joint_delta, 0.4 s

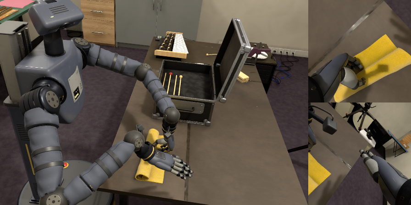R joints 29 51 -33 122 35 -77 41, 519 -239 764, 8 1 -100, 99 10 8, 29, tips 55 104 74, 27 143 97, 5 153 102, -18 145 97, -40 123 85. L joints 71 11 -91 72 78 -83 57, 481 -5 657, -67 6 -74, -74 7 67, 31, tips 15 -24 124, 21 -70 125, 4 -71 125, -12 -66 122, -28 -68 109. Torso joints 539. Base. Camera 477 -980 1608, -2 82 -57, 100 7 6

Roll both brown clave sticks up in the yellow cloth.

R500500500500500501500501t500499500i500500500m500500500r500500500l500500500 L500500499501498500502504t500502500i500498500m500500500r500494500l500494500 B500500500
